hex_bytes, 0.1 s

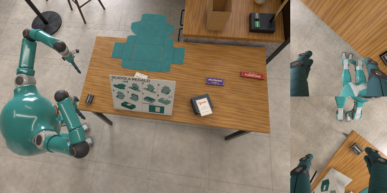R -533 1185 350, 0 100 0, -50 0 87, 126, tips 0 -75 146, 12 74 147, -12 74 147. L -625 1241 708, 0 100 0, 50 0 -87, 126, tips 0 75 145, 12 -74 147, -12 -74 147. Base. Camera 1364, -8 94 33, 100 8 0

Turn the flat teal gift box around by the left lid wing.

80080080080080080000080080080080080080080080080080080080080080080000080080080080080080080080080078F8D478C
